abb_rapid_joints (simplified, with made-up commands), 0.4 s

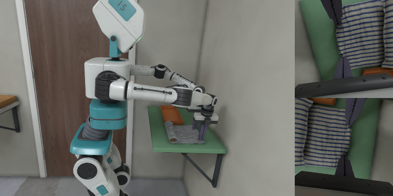R joints 86 8 -104 53 -79 70 -42, 585 -42 15, 2 13 -99, 100 -8 1, 2. L joints 91 9 -116 50 108 -71 -57, 597 105 13, 1 -1 -100, -100 9 -1, 2. Torso joints 340. Base. Camera 130 -967 548, 12 95 -29, 99 -10 6
T_ROB_R: MoveAbsJ [86.3,8.1,-103.9,52.9,-79.3,70.5,-42.1], v10, fine, tool0;
T_ROB_R: g_MoveTo 2.2;
T_ROB_L: MoveAbsJ [91.1,8.6,-115.9,50.1,108.1,-70.7,-56.7], v10, fine, tool0;
T_ROB_L: g_MoveTo 2.4;
Set_torso [339.7];
Set_base [0.0,0.0,0.0];

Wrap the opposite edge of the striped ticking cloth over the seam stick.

T_ROB_R: MoveAbsJ [88.6,10.4,-103.6,58.4,-79.1,71.6,-38.9], v60, fine, tool0;
T_ROB_R: g_MoveTo 3.7;
T_ROB_L: MoveAbsJ [93.8,11.1,-115.4,55.9,107.8,-71.6,-53.8], v60, fine, tool0;
T_ROB_L: g_MoveTo 4.8;
